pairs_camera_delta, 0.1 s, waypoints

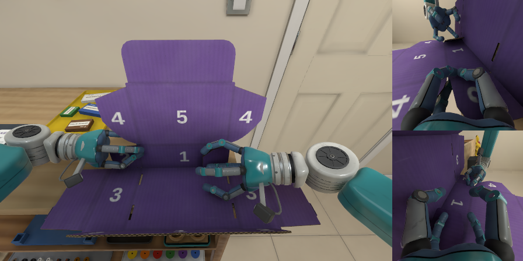R 24 83 351, -94 9 34, -4 -99 13, 60, tips 0 -37 123, 36 0 123, 0 36 123, -37 0 123. L -136 47 390, 97 8 23, -5 99 -12, 1, tips 0 8 121, 8 0 122, 0 -7 122, -6 0 123. Base. Head 0 40. Camera 350, 0 -76 -64

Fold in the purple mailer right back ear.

R: position x=+0 y=-18 z=-15 rotation rx=+0.0 ry=+0.3 rz=-0.6 grip=-1 thumb thumb_x=+0 thumb_y=+0 thumb_z=-1 index index_x=+0 index_y=+0 index_z=+0 middle middle_x=+0 middle_y=+0 middle_z=+0 ring ring_x=+0 ring_y=+0 ring_z=+1 | L: position x=-1 y=+5 z=+4 rotation rx=-0.3 ry=-0.9 rz=+0.5 grip=-1 thumb thumb_x=-1 thumb_y=-20 thumb_z=-14 index index_x=-33 index_y=-2 index_z=-28 middle middle_x=-1 middle_y=+36 middle_z=-38 ring ring_x=+37 ring_y=-2 ring_z=-40 | base forward=+0 left=+0 turn_left=+0.0
